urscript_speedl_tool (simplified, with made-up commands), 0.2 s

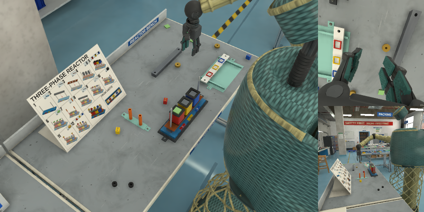R 165 1112 1306, 1 100 -1, -77 1 64, 52. Base. Camera 1253, 0 77 64, 100 0 0

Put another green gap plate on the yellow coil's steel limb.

speedl(in_tool([-0.194, 0.110, 0.088, -0.03, 0.03, -0.19]), a=5)
rq_move(136)
set_base([0.000, 0.000, 0.00])
